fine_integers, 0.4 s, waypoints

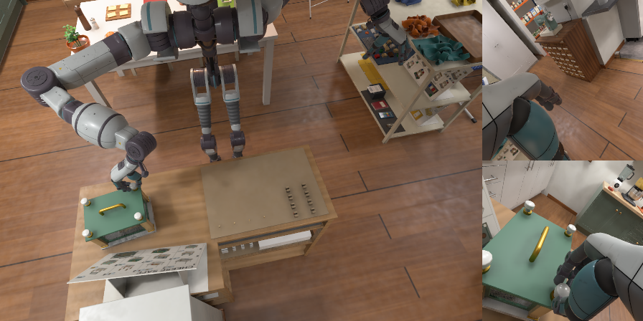R 610 -375 185, 1 1 -100, 8 -100 -1, 18, tips 22 39 153, 34 77 154, 9 78 154. L 268 740 409, 0 1 -100, -38 -93 -1, 119, tips 22 14 152, 30 -130 154, 6 -130 154. Base. Camera 1173 57 1210, -52 3 -86, 12 99 -4
60994,-37504,18531,-31273,-1231,-165,1818,2213,3858,15291,3436,7678,15403,907,7753,15355,26775,74031,40859,-30724,6061,107,11900,2153,1359,15192,2990,-12960,15360,580,-13013,15448,0,0,0

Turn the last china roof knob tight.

60916,-37610,18530,-31067,4438,92,357,2241,5241,14900,3307,7122,15234,838,7251,15159,26712,73938,40942,-30723,6065,84,11900,2153,1360,15192,2990,-12960,15360,580,-13013,15448,-7,-5,2
